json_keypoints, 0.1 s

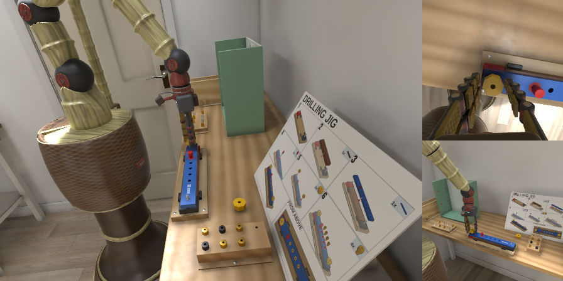R 446 1 78, -1 0 -100, 49 -87 -1, 42. Base. Camera 777 -727 488, -29 83 -47, 96 26 -12
{"arm": {"points": [447.8, 0.6, 198.4, 431.2, 27.8, 78.5, 461.8, -26.6, 78.2]}, "base": [0.0, 0.0, 0.000]}

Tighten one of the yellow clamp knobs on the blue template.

{"arm": {"points": [448.6, 1.0, 198.9, 420.9, 17.1, 79.1, 473.7, -16.3, 78.7]}, "base": [-0.1, 0.0, 0.000]}
